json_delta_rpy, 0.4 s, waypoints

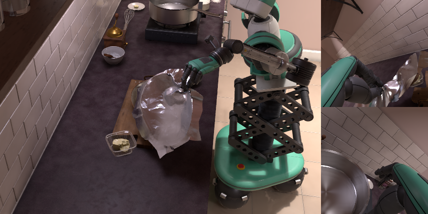R 458 -220 286, 35 -6 -94, 92 -16 35, 96, tips 15 -12 123, 21 106 124, 4 106 125, -13 107 122, -28 104 102. L 394 690 255, 38 32 -87, -66 -57 -50, 0, tips 15 -37 125, 24 -48 125, 6 -48 125, -10 -43 56, -22 -41 51. Camera 314 1981 1176, 10 -78 -62, -99 -15 3

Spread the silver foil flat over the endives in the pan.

{"right": {"position": {"x": 0.1, "y": 0.2, "z": 0.0}}, "left": {"position": {"x": 42.3, "y": -88.9, "z": -2.5}, "rotation": {"roll": -0.3, "pitch": -0.2, "yaw": 2.9}, "thumb": {"thumb_x": 2.0, "thumb_y": -17.4, "thumb_z": -5.8}, "index": {"index_x": -2.7, "index_y": 7.4, "index_z": -2.8}, "middle": {"middle_x": -0.6, "middle_y": 6.6, "middle_z": -3.5}, "ring": {"ring_x": -0.3, "ring_y": 0.4, "ring_z": -0.1}, "little": {"little_x": 0.7, "little_y": 0.7, "little_z": 0.3}}}
